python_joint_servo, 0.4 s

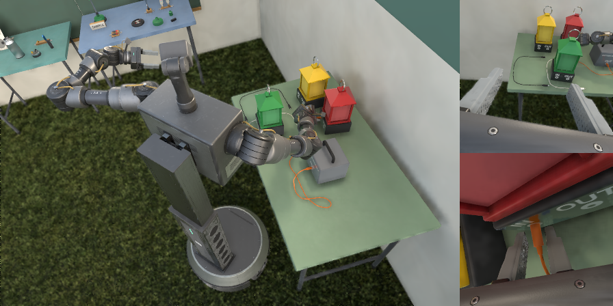R joints 45 15 -63 54 -6 -50 -57, 737 -218 48, 68 -17 -71, -66 -56 -50, 23. L joints 85 125 -80 124 -27 43 -109, 322 495 491, 69 -63 -36, -70 -70 -12, 82. Torso joints 871. Base. Camera -421 -636 1374, 42 43 -80, 58 -81 -13
right.servo_j([0.793, 0.266, -1.102, 0.950, -0.105, -0.874, -0.991])
right.gripper.move(0.023)
left.servo_j([1.491, 2.189, -1.389, 2.165, -0.478, 0.748, -1.909])
left.gripper.move(0.082)
torso.move(0.871)
base.move(0.000, 0.000, 0.000)

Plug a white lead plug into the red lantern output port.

right.servo_j([0.725, 0.444, -1.034, 1.358, -0.237, -1.046, -0.990])
left.servo_j([1.365, 2.076, -1.381, 2.213, -0.560, 0.596, -1.986])
left.gripper.move(0.033)
base.move(0.000, 0.000, 0.001)
